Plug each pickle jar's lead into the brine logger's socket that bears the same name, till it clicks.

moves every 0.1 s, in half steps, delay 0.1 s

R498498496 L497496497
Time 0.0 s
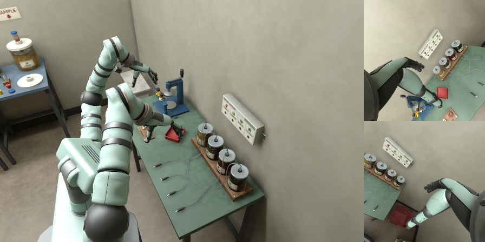C543 R485647387500600500597500524081t513490603i518589604m503590605e460631312 L459664484500600500403500476080t513510603i518411604m503410605e397680481

B505503500
B516509500
R503498503 L504500501 B528515500
B533518500
B530516500
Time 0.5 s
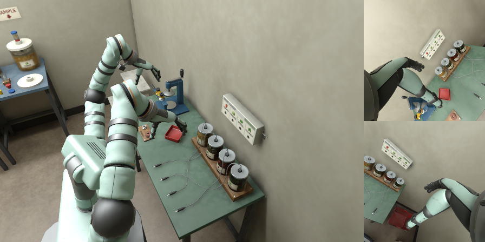C543 R491646392501600500597499524081t513490603i518589604m503590605e465631317 L464663489501600500403501476080t513510603i518411604m503410605e402680486

B519510500
hold
hold
hold
hold
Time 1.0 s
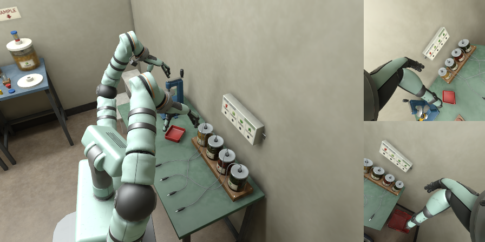C543 R497646397500600500597500524081t513490603i518589604m503590605e472631322 L471663495500600500403500476080t513510603i518411604m503410605e410680493

hold
hold
hold
hold
hold
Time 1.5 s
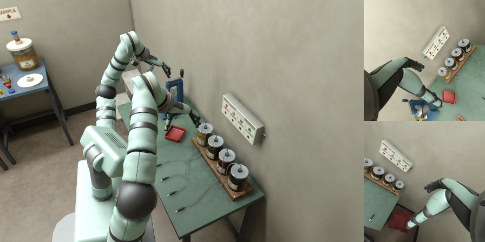C543 R499647400499600499597501524081t513490603i518589604m503590605e472631323 L473664497499600499403499476080t513510603i518411604m503410605e409680493

hold
Lm500501500
Li498500500m500513500
Li497500500m500540488
Li496500500m501546471
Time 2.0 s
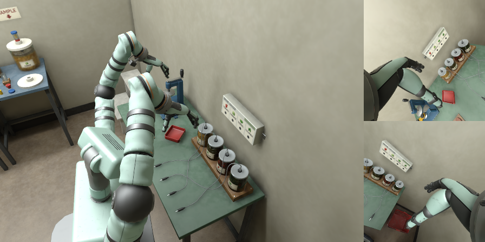C543 R498647398500600500597500524081t513490603i518589604m503590605e472631323 L472664496500600500403500476080t513510603i517411604m503419605e409680493

Li497500500m502535461
Lm502515469
Li499500500
hold
hold
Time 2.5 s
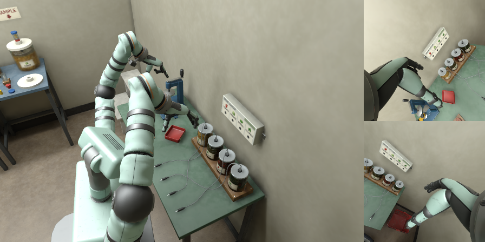C543 R498646398500600500597500524081t513490603i518589604m503590605e472631323 L471664495500600500403500476061t513510603i513411604m505463563e409680493

hold
L499498499501498499500
R498498496 L500498500503494497500
L503498503504488496500
L504500507505482494500
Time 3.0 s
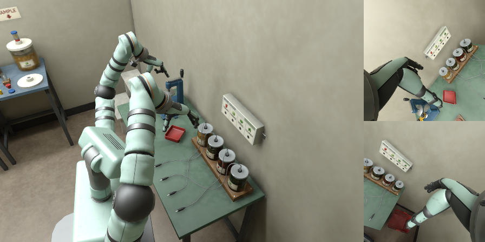C543 R498647398500600500597500524081t513490603i518589604m503590605e472631323 L472664496501600501404502473061t513510603i513411604m505463563e409681493

L505500510508480491500
L507500513511476488500
L509498514512472484500
L510494515514470480500
L512490517518470475500
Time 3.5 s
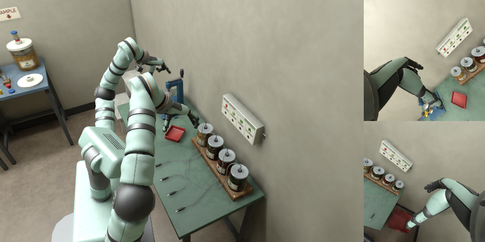C543 R498647398500600500597500524081t513490603i518589604m503590605e472631323 L475665501511599511413515452061t513510603i513411604m505463563e408684494

L513486515520468470500
L513480512521468463500e502528510
L514474508524472457500e503532511
L520468499527476451500e505530510
L528466491527484445500e505534510
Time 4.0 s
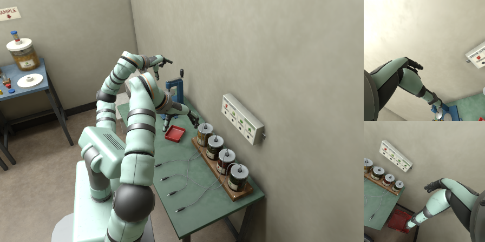C543 R498647398500600500597500524081t513490603i518589604m503590605e472631323 L481660506537585537442552438061t513510603i513411604m505463563e408690496

L545472476525500444500e507538510
L569492458520520453500
L592520446513538466500
L602548444505548480500
L599568442500554492500e502530504
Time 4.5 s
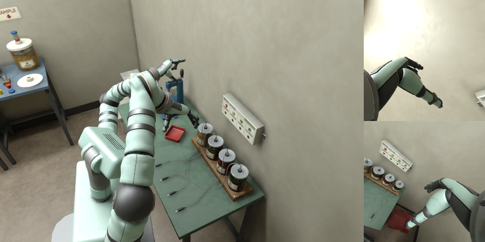C543 R498647398500600500597500524081t513490603i518589604m503590605e472631323 L501658496573556539463581455061t513510603i513411604m505463563e410698499

L590582436497560497500e494528503
L576590431493562499500e497530503
L560592425491562497500e500530503
L541592421489564495500e497534503
Re503502503 L524590419486564492500e497534500
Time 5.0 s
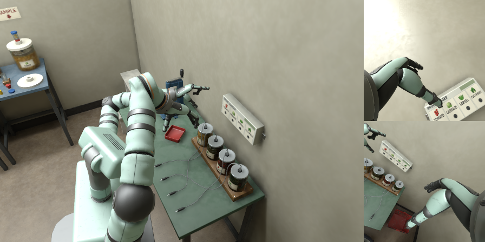C543 R498647398500600500597500524081t513490603i518589604m503590605e472631323 L522682476584553492447581477061t513510603i513411604m505463563e410706499

L507584413484564488500e500534500
L490578400484568485500
L477570390488568489500e521540501
Re500506506 L471564391496564493500e533538500
L471566393504562501500e541534500
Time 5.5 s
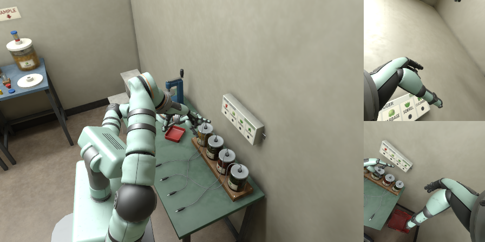C543 R498647398500600500597500524081t513490603i518589604m503590605e474632323 L521704447567540438449586500061t513510603i513411604m505463563e412717500

L466564396512558508500e545526499
L463572402517554514500e549524497
L462578409523552519500e554522495
L459584418529548522500e554518493
L460586429533542523500e551514493
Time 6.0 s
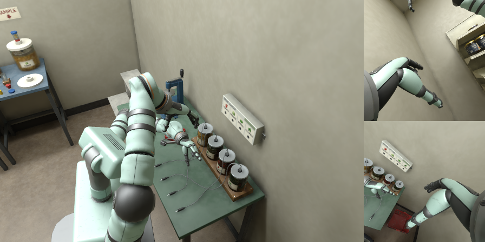C543 R498647398500600500597500524081t513490603i518589604m503590605e472632323 L509725419523555420450577539061t513510603i513411604m505463563e425726499

L464586442538536524500e551512493
L466584454540530524500e552506491
L469578466542524523500e551498490
L475574474542518520500e546500489
L480568484540514516500e542502487
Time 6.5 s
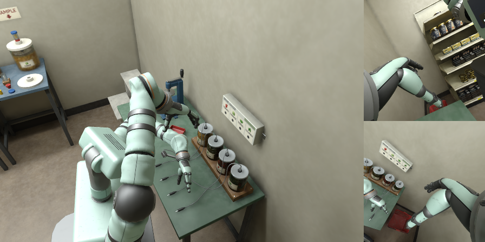C543 R498647398500600500597500524081t513490603i518589604m503590605e472632323 L499749407486581443453546576061t513510603i513411604m505463563e439729496

L484558491539510512500e539500487
L490550496537506510500e536494490
L493542499533504509500e534492490
L496534502528502505500e527494492
L496526502523500502500
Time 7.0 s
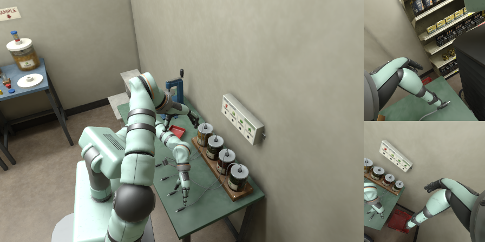C543 R498647398500600500597500524081t513490603i518589604m503590605e472631323 L495765406474593473456513589061t513510603i513411604m505463563e449729493

L499520501518500501500
L499514501514500502500
L500506500508500500500
L499500499
hold
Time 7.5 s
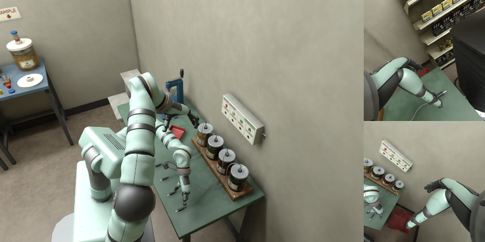C543 R498647398500600500597500524081t513490603i518589604m503590605e472631323 L495770408472595486456500590061t513510603i513411604m505463563e453728492

hold
L499498499501500501500
hold
Lt500497501i500503501
L500498497t500492501i500508501
L503502497t500489497i500511496
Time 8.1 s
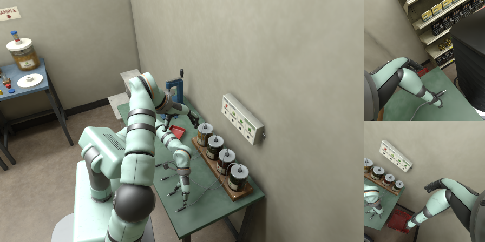C543 R498647398500600500597500524081t513490603i518589604m503590605e472631323 L495771408472595486456500590060t513510603i513412604m505463563e453727492

L507510501t500488492i500512490
L510518504t500489488i500511487
L513522504t500490489i500510491
L513524504t501489493i501510495
L511526502t501491497i501506499
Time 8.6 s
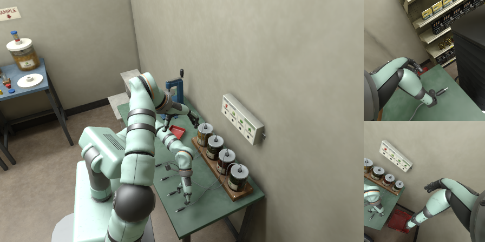C543 R498647398500600500597500524081t513490603i518589604m503590605e472631323 L498775409472595486456500590032t513492594i513431593m505463563e454730491

L510528504t500491498i501509497m500500498
L509528503t500499499i500502500m500501500
L507528501t500499500i500501501
L507528501i500499501m500500501
L504528501t500497499i501506498m500500499
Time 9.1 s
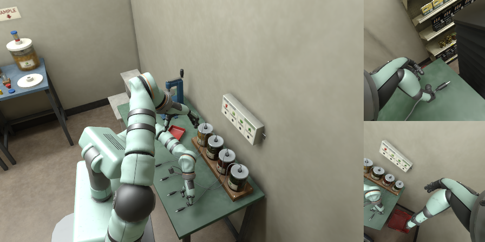C543 R498647398500600500597500524081t513490603i518589604m503590605e472631323 L501783410472595486456500590019t514483590i514440591m505464562e454734490

L503528500t501486495i503515493m500500498
L501526499t500499500i500499500m499500500
L500520497t500503501m500500501
L499514499
L499506499
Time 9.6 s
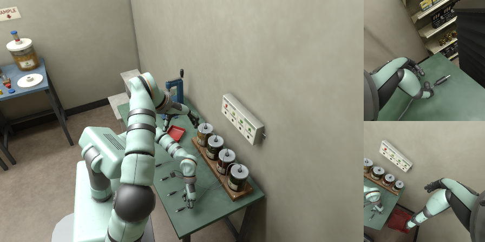C543 R498647398500600500597500524081t513490603i518589604m503590605e472631323 L502791410472595486456500590012t514478589i515443590m505464562e454738488

L499500499
L499498499
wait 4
L498496496
L498494496
hold
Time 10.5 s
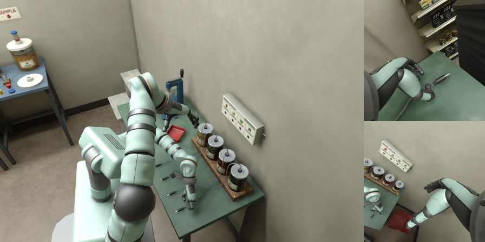C543 R498647398500600500597500524081t513490603i518589604m503590605e472631323 L502792411472595486456500590017t514481590i514440591m505464562e454738488

hold
hold
L497504497t500495500i500504500
L493512496
L490520496500502500500t500498500i500502500
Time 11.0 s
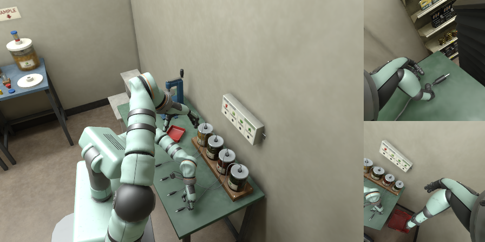C543 R498647398500600500597500524081t513490603i518589604m503590605e472631323 L501793410472595486456500590014t514479590i514442591m505464562e454739488

L489526495501504499500t501489496i502510496m500500498
L489528495t500499500i500501500m499500500
L491526495t501493497i501508497m500500499
L494516497t500504502i499496503m500500501
L497506497i499497502
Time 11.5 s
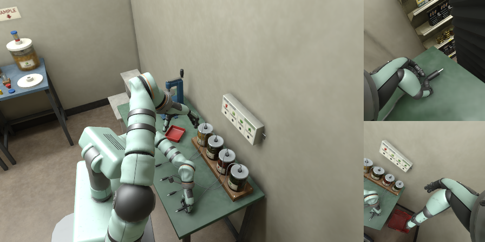C543 R498647398500600500597500524081t513490603i518589604m503590605e472631323 L499801410472595487457500590003t515472588i515449589m505464562e453742486

hold
L499498499
Lt500502501i500498501
Lt500502501
Lt500499501i500502501
Lt500496500i500504500
Li500505500
Li501505500
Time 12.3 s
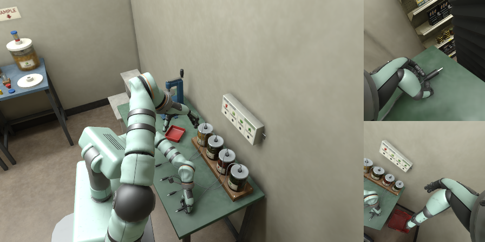C543 R498647398500600500597500524081t513490603i518589604m503590605e472631323 L499801410472595487457500590006t515475590i515447592m505464562e453743486

Li501505500
Lt500499500i501505500
Lt499498500i500505500
Lt500497500i500504500
Lt500501500i500500499
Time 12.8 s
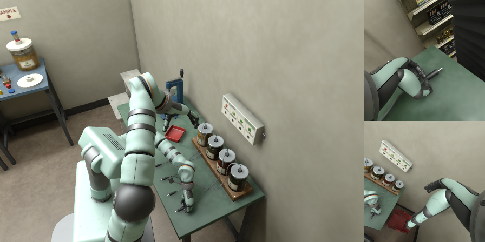C543 R498647398500600500597500524081t513490603i518589604m503590605e472631323 L499801410472595487457500590000t515471590i516454592m505464562e453743486

Lt500498499i500502498m500500499
Lt501496498i501504497m500500497
Lt500497499i500503499
Lt500498499i500502499m500500497
Lt500498500m500500497
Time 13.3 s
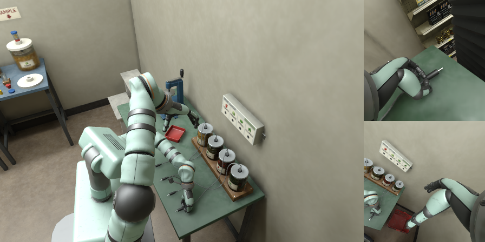C543 R498647398500600500597500524081t513490603i518589604m503590605e472631323 L499801410472595487457500590000t515471589i516455591m505464560e453743486

hold
Lm500500498
hold
hold
L497494497499504499500
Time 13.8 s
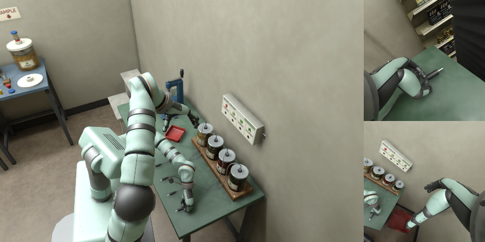C543 R498647398500600500597500524081t513490603i518589604m503590605e472631323 L499801410472595487457500590000t515471590i516455591m505463557e453743486

L497486497500508497500
L500466500503520494500
L499446504504534490500
L499428513505548486500
L499416521508558483500t500497499i500503499
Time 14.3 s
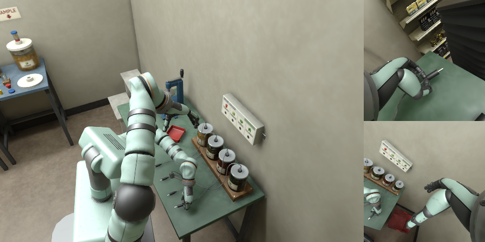C543 R498647398500600500597500524081t513490603i518589604m503590605e472631323 L499793411476597494476500597000t515471590i516455591m505464556e455738487

L501412531508560483500m500499499
L501412540508562483500t501496498i501504499m500499498
L503414549508562483500t501495498i501505498
L505418556508560483500i501506497m500500498
L509420563508560483500t501494497
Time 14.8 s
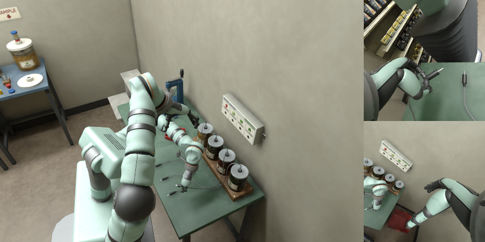C543 R498647398500600500597500524081t513490603i518589604m503590605e472631323 L500770423496599509533492594000t515470590i516456591m506463555e461719490

L512422569509560484500i501506497m500500498
L512426575509560484500
L514428579508560483500
L517432582508560483500
L522436584511560483500
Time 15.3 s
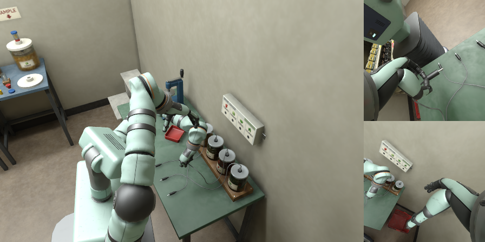C543 R498647398500600500597500524081t513490603i518589604m503590605e472631323 L505750443519597511576478561000t515470590i516456591m506463553e458700492

L525442587511560483500
L528446587509560481500
L532450588509560481500
L537456587511560483500
L542460586509560481500
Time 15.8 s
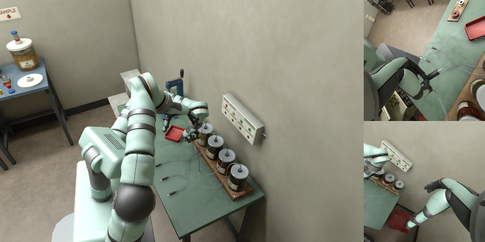C543 R498647398500600500597500524081t513490603i518589604m503590605e472631323 L514736467540592501591460510000t515470590i516456591m506463553e452687492

L547466585509562481500
L551474580511562480500
L555480576511560480500
L559486569509558481500
L557492559509554481500
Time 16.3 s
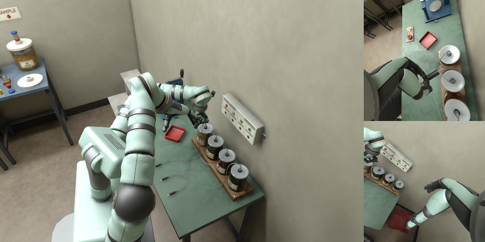C543 R498647398500600500597500524081t513490603i518589604m503590605e472631323 L528729489549585480573447457000t515470590i516456591m506463553e450683491

L552498546508546483500
L546502535507536487500
L533502523507526490500
L523500513505518491500
L513500507503510494500t500494498i501505498
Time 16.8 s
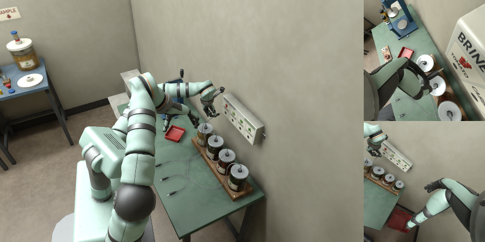C543 R498647398500600500597500524081t513490603i518589604m503590605e472631323 L541730499549580466547443433000t515470590i516456591m506463553e456686490

L504498501501504499500t500496499i501503499
L501496499501502499500t500497499m500500502
L500496497
Lm500500503
hold
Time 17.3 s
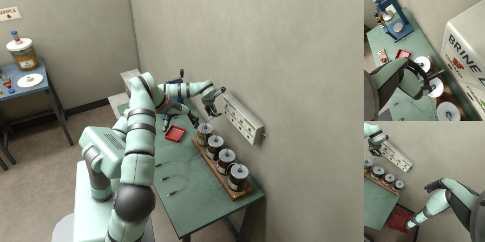C543 R498647398500600500597500524081t513490603i518589604m503590605e472631323 L542730499549580465543443430000t514471591i517456592m506463554e457686490

hold
L500496497497500503500
L501496499497498506500
L507496501499498507500
L510496501496500507500
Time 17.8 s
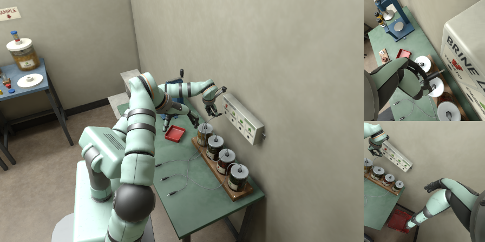C543 R498647398500600500597500524081t513490603i518589604m503590605e472631323 L543730500547581464546443432000t514471591i517456592m506463556e458686489

L510496501497500506500
L510496501
L509496503
L507496501
L506496500
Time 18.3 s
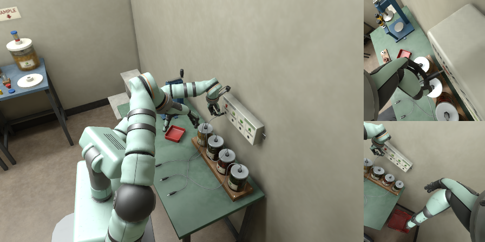C543 R498647398500600500597500524081t513490603i518589604m503590605e472631323 L546730501544582463547443433000t514471591i517456592m506463556e464687485

L503496500
Lt501496498
Lt501495498i500505497m500500499
L501498499t501494498
Lt502494497i501506496m500500498
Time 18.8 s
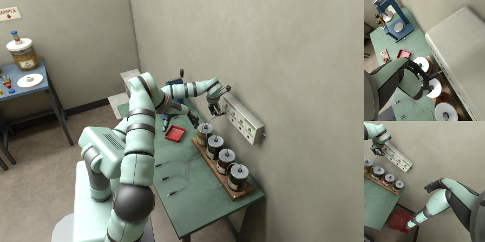C543 R498647398500600500597500524081t513490603i518589604m503590605e472631323 L546730501544582463547443432000t513470590i516456592m506463555e465687485

L501496499t503492496i502508495
L506496500t503487493i503512492
L513498501t503485492i503514490
L517500502t503485492m500500499
R500498497 L519500504
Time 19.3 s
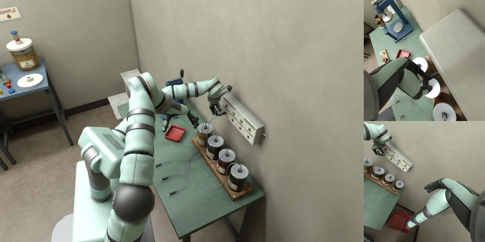C543 R498647398500600500597500524081t513490603i518589604m503590605e472631323 L548730502544582463547443433000t513468590i516456592m506463554e467687483

L520498505i503515489
L517498505
L514500502
hold
L507500501
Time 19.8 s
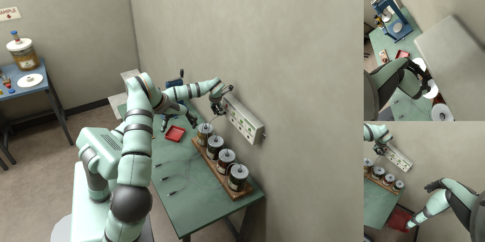C543 R497646398500600500597500524081t513490603i518589604m503590605e473631323 L550730502545581463548443433000t512467589i516455592m506463553e471688481

L500500497
L494498497
L491496497
L491496497500500500500
hold
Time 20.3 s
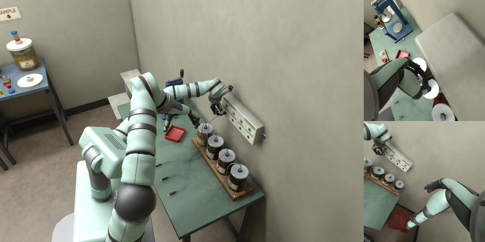C543 R499647399500600500597500524081t513490603i518589604m503590605e473631323 L549730502544582463547443433000t513468589i516455592m506463553e468687483

Lt503490495i502512492
Lt503491496i502510494
Lt502494497i501508495m500499499
Lt501498498i500502497m500500502
Lt501506500i499492499m500501506
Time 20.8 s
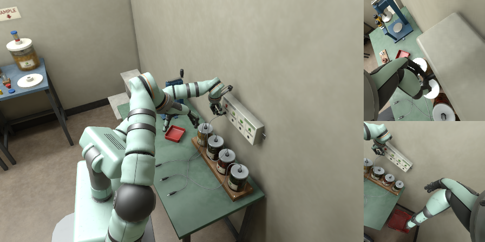C543 R498647398500600500597500524081t513490603i518589604m503590605e472631323 L549730502544582463548443433000t514469590i517455592m506462552e468687483

Lt500511501i497486499
Lt500512501i498485500m500500505
Lm500500505
L498496496t499503500i499496500
hold
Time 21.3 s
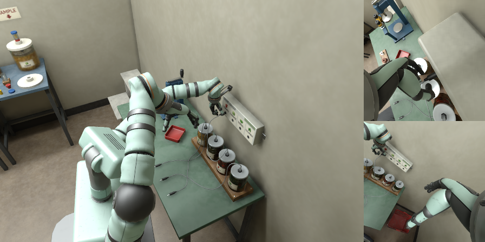C543 R498647398500600500597500524081t513490603i518589604m503590605e472631323 L548730502545581463548443433017t514481591i514440591m506463561e467687483

hold
hold
L497494497
L493490499
L487486499500498500500
L479482496499484504500
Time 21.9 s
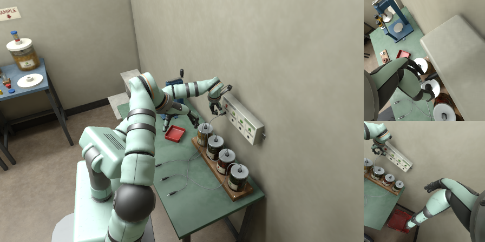C543 R498647398500600500597500524081t513490603i518589604m503590605e472631323 L548729502545582463548443433017t514481591i514439591m506463562e467687484

L470478491498468511500
L458478483496452516500
L448482476494440519500
L442488468492436520500
L439494462494434521500
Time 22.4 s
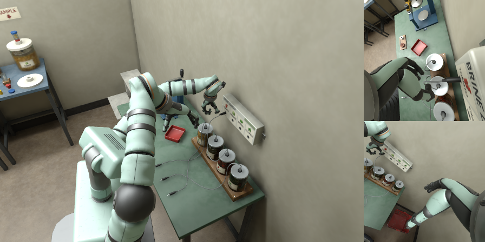C543 R498647398500600500597500524081t513490603i518589604m503590605e472631323 L537725499546586479577449461017t513481591i514439591m506463562e463682485

L435502458494434521500
L432510453494434521500
L432520450494434521500
L432528447492434523500
L432536444492434523500
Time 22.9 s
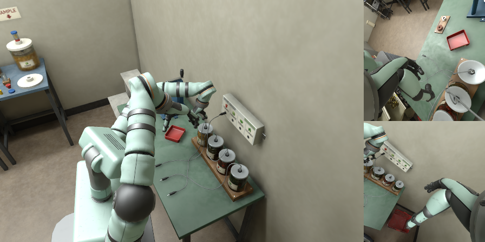C543 R498647398500600500597500524081t513490603i518589604m503590605e472631323 L519729488536593501592465518017t513481591i514439591m506463562e455682489

L435546444491436522500
L436554445491436522500
L439560445492434520500
L440568447492434520500
L445574448492436520500
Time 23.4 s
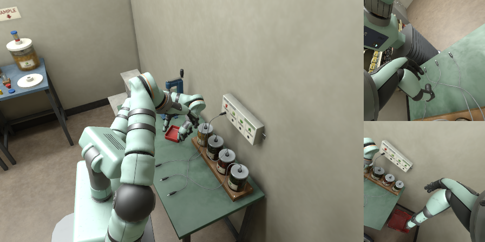C543 R498647398500600500597500524081t513490603i518589604m503590605e472631323 L502744474513599511568483572017t513481591i514439591m506463562e444692496

L449580452492436520500
L452584455492434520500
L456588459492434520500
L461592463492436520500e478522506
L465592467494436519500
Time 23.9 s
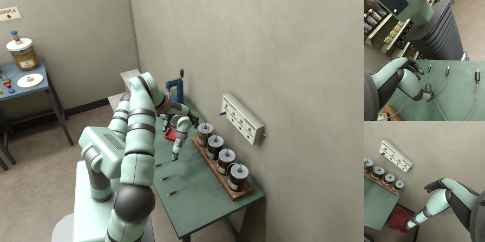C543 R498647398500600500597500524081t513490603i518589604m503590605e472631323 L488768463488599505516497599017t513481591i514439591m506463562e434700499

L469590471495438517500
L474580478493444516500
L481566485495452511500
L487548491497464509500
L491532495499476507500
